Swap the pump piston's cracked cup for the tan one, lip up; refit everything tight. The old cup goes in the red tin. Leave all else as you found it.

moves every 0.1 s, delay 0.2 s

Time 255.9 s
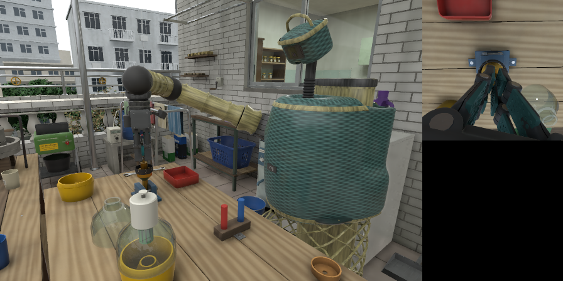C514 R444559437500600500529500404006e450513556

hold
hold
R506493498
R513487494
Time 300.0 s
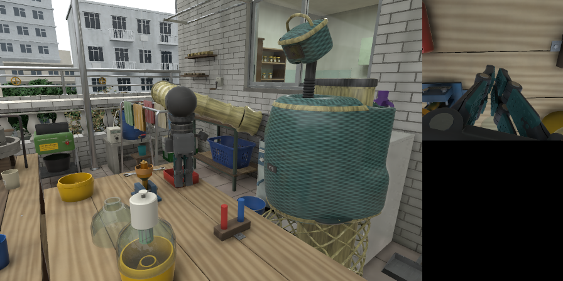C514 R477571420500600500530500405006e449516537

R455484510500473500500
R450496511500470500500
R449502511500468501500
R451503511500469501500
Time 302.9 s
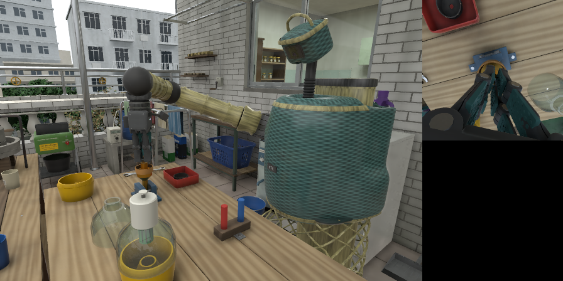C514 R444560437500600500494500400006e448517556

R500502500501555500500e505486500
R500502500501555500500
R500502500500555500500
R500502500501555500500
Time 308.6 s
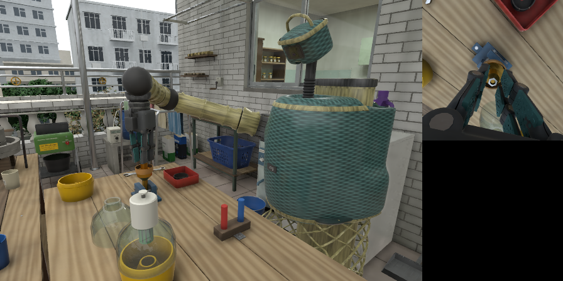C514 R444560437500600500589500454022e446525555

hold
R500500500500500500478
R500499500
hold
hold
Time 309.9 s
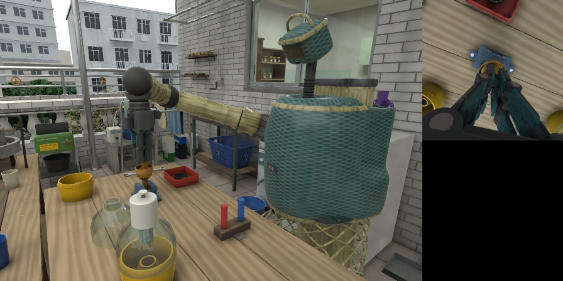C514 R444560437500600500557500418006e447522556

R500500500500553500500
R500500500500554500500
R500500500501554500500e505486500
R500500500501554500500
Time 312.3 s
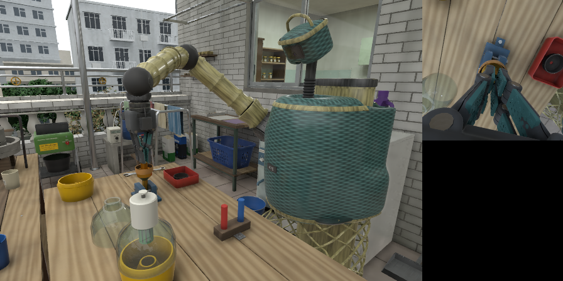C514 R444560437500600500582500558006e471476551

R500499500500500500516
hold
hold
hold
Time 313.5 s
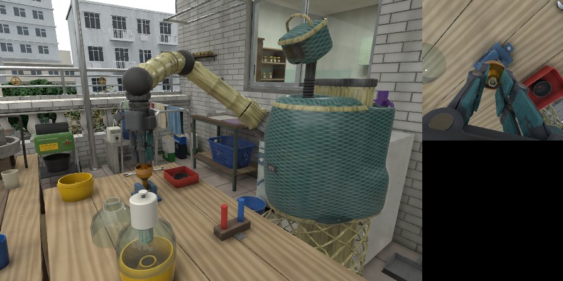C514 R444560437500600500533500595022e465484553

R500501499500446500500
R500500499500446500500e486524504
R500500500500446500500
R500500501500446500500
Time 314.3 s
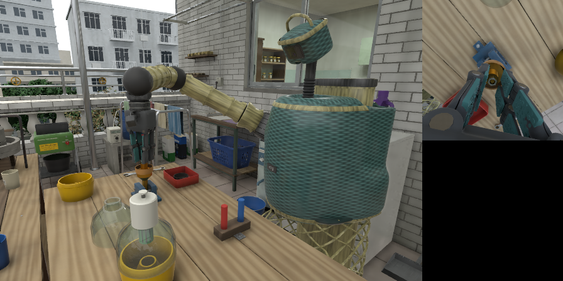C514 R444560437499600500404499529022e455502556

R500500500499446500500e491520501
R500500500499446500500
R500500500500446500500
R501500499500446500500
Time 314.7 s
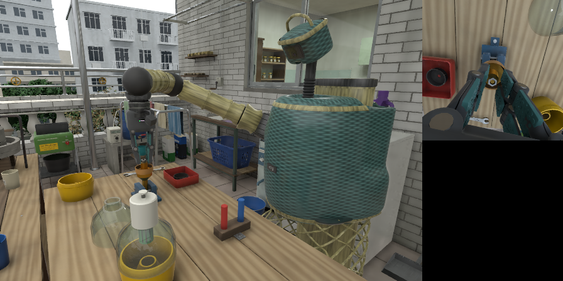C514 R444560437500600500413500451022e451509557

R501500499500446500500
R500500500500446500500e494517498
R500500500500446500500
R501500500500446500500
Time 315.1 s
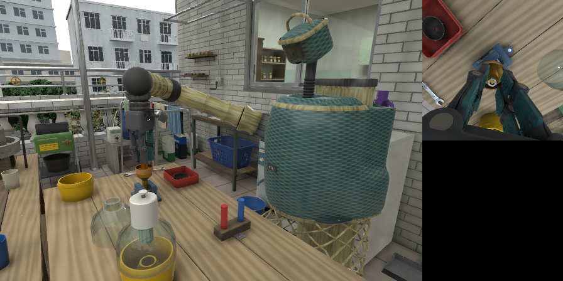C514 R444560437500600500474500403022e449516556

R501500499499447500500
R500500500499448501500
R500501500500449501500e496514498
R501500500500460500500
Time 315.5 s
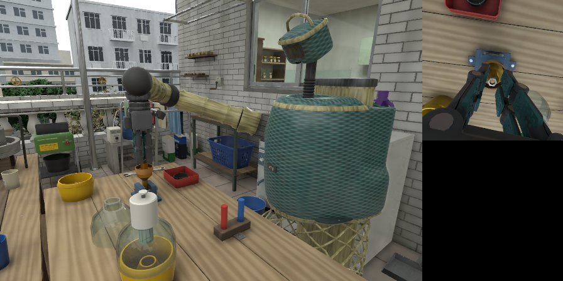C514 R445560437500600500551500414022e447522555

R500500499500479500500
hold
hold
R501500500
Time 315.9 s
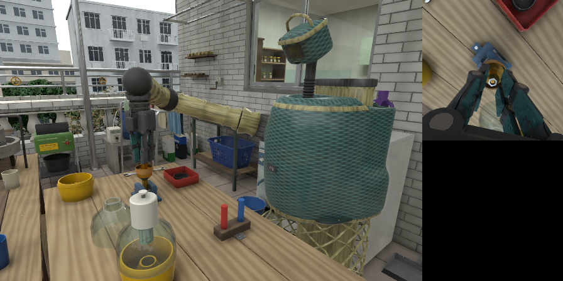C514 R444560437500600500589500454022e446526555

R501500500500500500478
hold
hold
hold
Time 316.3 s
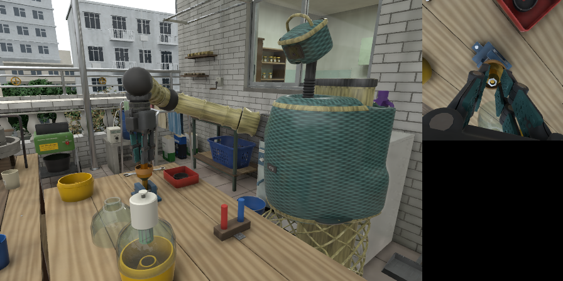C514 R444560437500600500589500455014e446526555

hold
hold
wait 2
R500500500500521500500
R500500500501543500500
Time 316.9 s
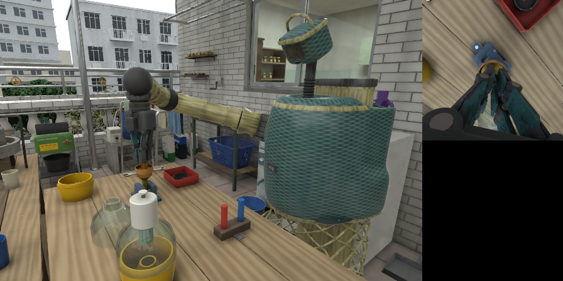C514 R444560437500600500589500455006e446526555

R500500500501551500500e503489501
R500500500500551500500
R500500500500552499500
R500500500500552499500
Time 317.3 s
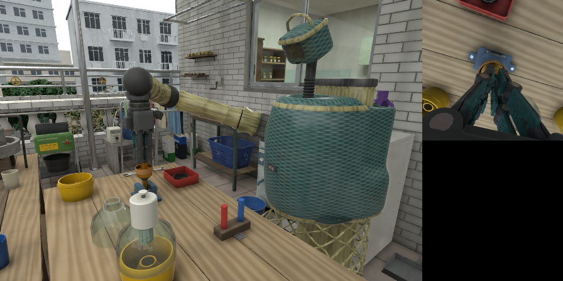C514 R444560437500600500549500413006e447523555

R500500500501553500500e505487501
R500500500501553500500
R500500500501554500500
R500500500500554500500
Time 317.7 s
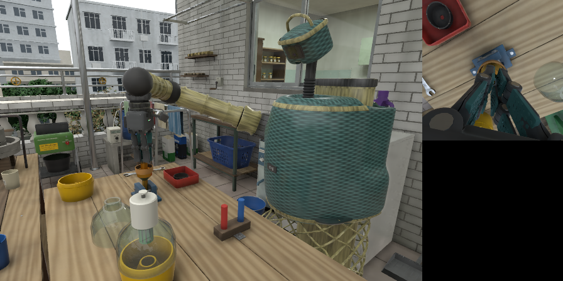C514 R444560437500600500474500404006e448517556

R500500500500554500500e505486501
R500499500501554500500
R500499500501555500500
R500499500500555500500
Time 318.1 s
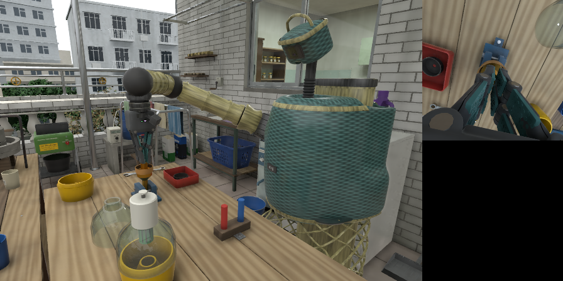C514 R444561437500600500412500452006e451511557

R500499500500554500500
R500499500501554500500e508484498
R500499500501554500500
R500499500500554499500
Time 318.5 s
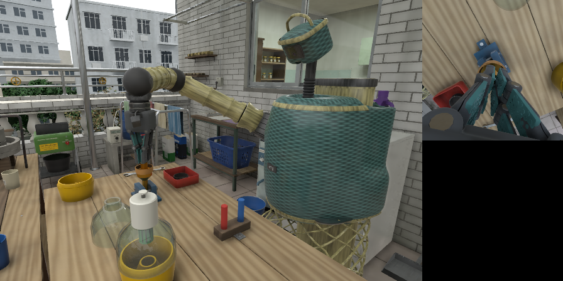C514 R444561437500600500405500530006e454503557

R500499500500554500500
R500500500501554500500
R500500500501554500500
R500500500501554500500e512480494
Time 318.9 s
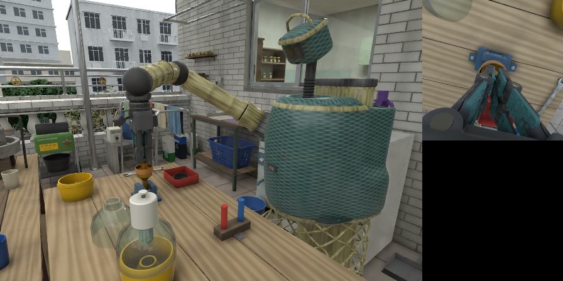C514 R444561437500600499447501585006e458495556

R500500500501554500500
R500500500501554500500
R500500500501555500500
R500500500501554500500
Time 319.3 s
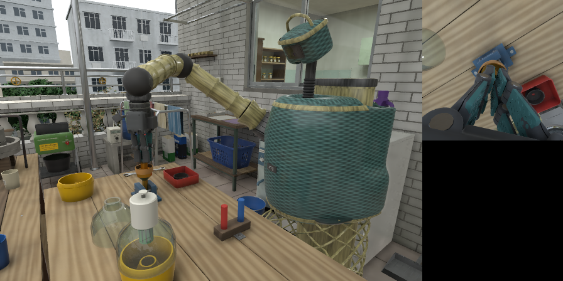C514 R444561437500600499533501594006e464486554

R500500500501538500500
R500499500501517500500
hold
hold
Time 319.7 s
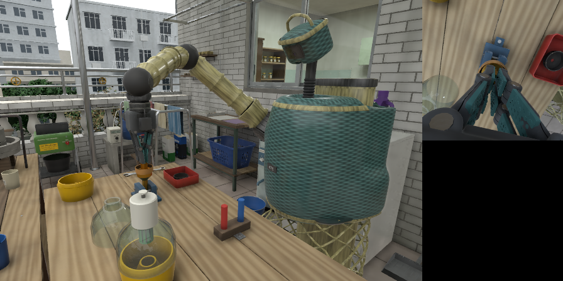C514 R444561437500600499583501555006e471477551

R500499500501500500516
hold
hold
hold
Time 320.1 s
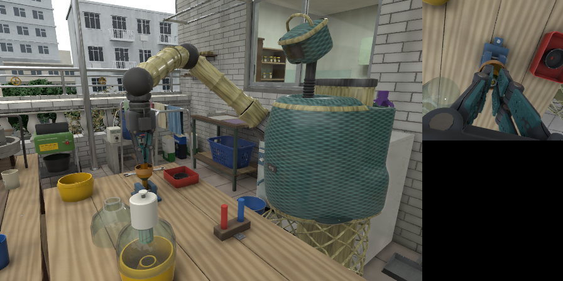C514 R444560437500600500584500554020e471476551

R501500499500493500500
R501500499500473500500
R500501500500455500500e482523509
R499501501500447499500
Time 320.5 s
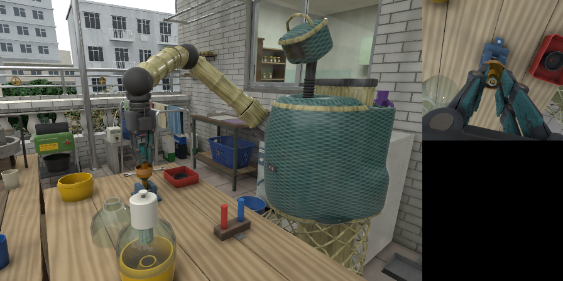C514 R445560437500600500579500562022e471476551

R500500500499446499500
R501499499499446500500
R501500500500446500500
R500501500500446500500
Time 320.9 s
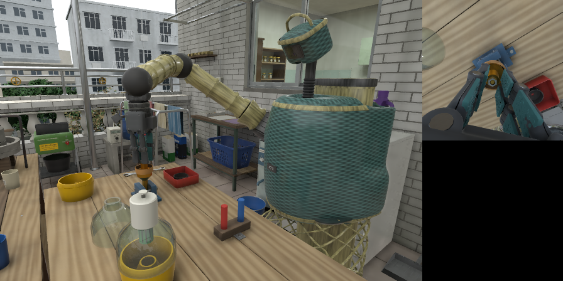C514 R444560437500600500513500599022e464486554

R500500499499446500500
R500500500499446500500
R500500500500446500500e488523502
R500500499500446500500
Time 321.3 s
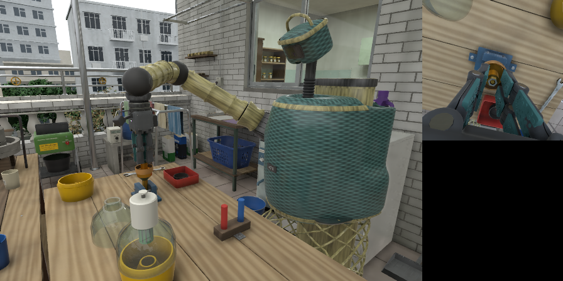C514 R444560437500600500438500578022e458495556

R500500499500445500500
R501500500500446500500
R501500500500446500500
R500500500499446500500
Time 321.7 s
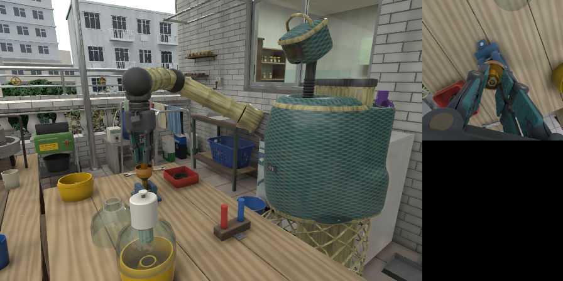C514 R444560437500600500402500519022e454504556

R500500500499446500500e492519500
R501500500500445500500
R500501500500446500500
R500500499500446500500
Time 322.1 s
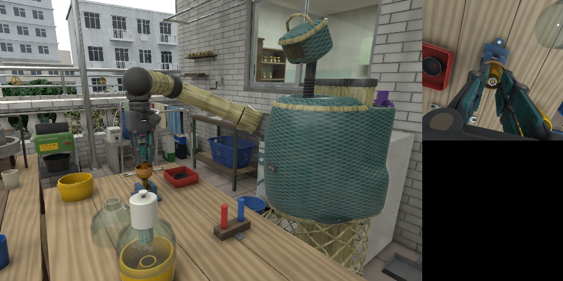C514 R444560437500600500424500435022e451511557

R501500500500446500500e494516498
R501500499500446500500
R500501500500446500500
R500500500499447500500
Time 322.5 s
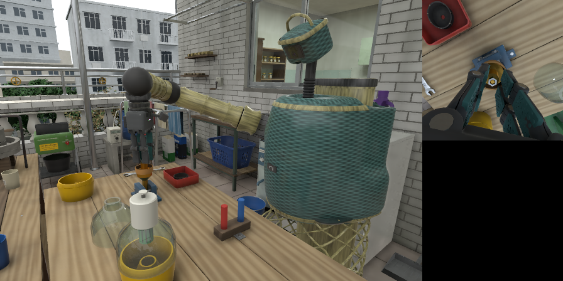C514 R444561437500600500495500400022e448518556

R500500500499448501500e496514498
R500500500500449501500
R501500499500452500500
R501499499500469500500
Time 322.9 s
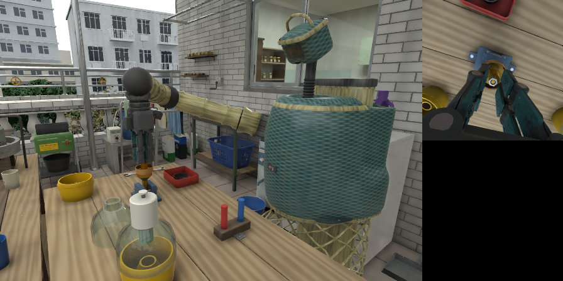C514 R444561437500600500567500425022e446523556

R501500500500488500500
R500500500
hold
R500500500500500500478
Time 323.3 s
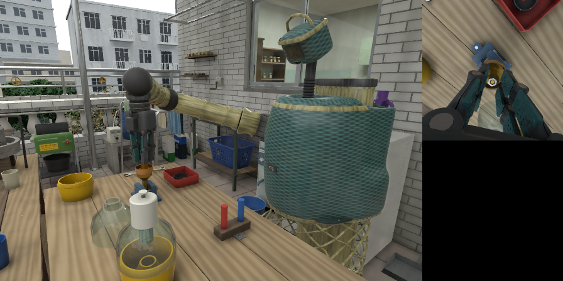C514 R444561437500600500589500455022e446526555

hold
hold
hold
hold
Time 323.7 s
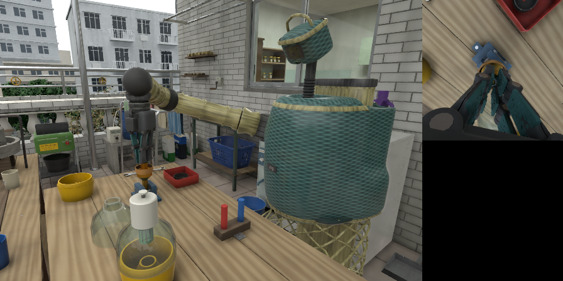C514 R444561437500600500589500455007e446526555

hold
R500500500500522500500e501497501
R500500500500543500500
R500500500501551500500
R500499500501551500500e503489500
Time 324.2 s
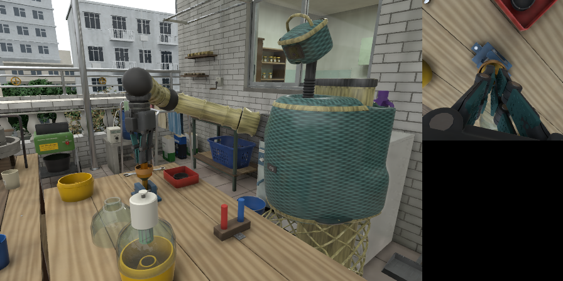C514 R444561437500600500583500445006e446526555

R500499500501551500500
R500499500500552500500
R500499500500553500500
R500499500501553500500
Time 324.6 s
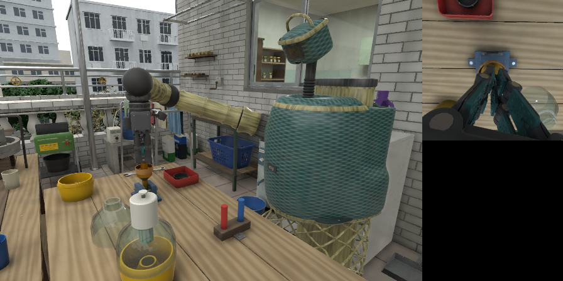C514 R444561437500600500522500403006e447521556

R500499500501554500500e505486500
R500499500500554500500
R500499500500554500500
R500499500500554500500
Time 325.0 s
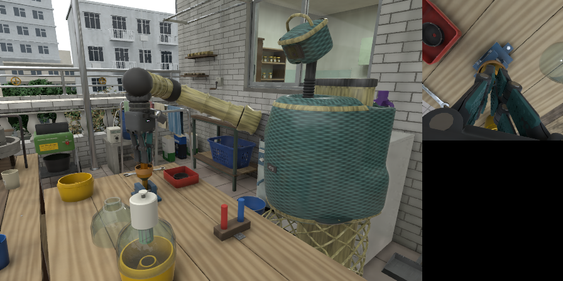C514 R444561437500600500447500415006e449514556

R500499500501555500500
R500499500501555500500e507484499
R500499500501555500500
R500499500500554500500
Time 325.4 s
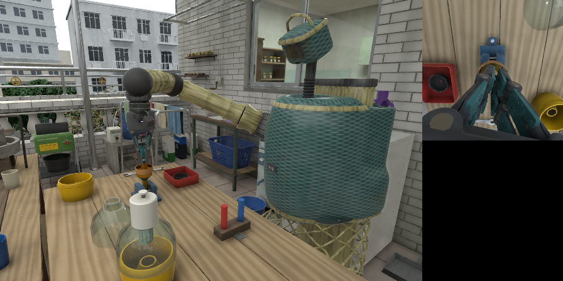C514 R444561437500600500402500480006e452507557

R500499500501554500500
R500499500501554500500
R500499500501555500500e510482497
R500499500501554500500
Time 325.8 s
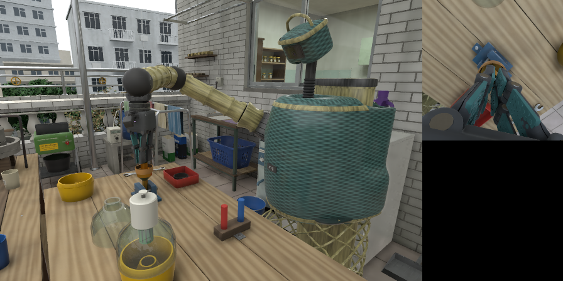C514 R444561437500600500418500557006e456500556

R500500500501554500500
R500500500501555500500
R500500500501555500500
R500500500501554500500e514479494
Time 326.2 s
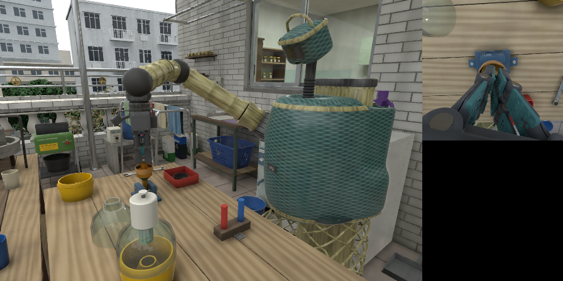C514 R444561437500600500484500599006e461491555

R500500500501554500500
R500500500501554500500
R500499500501538500500
R500499500501517500500
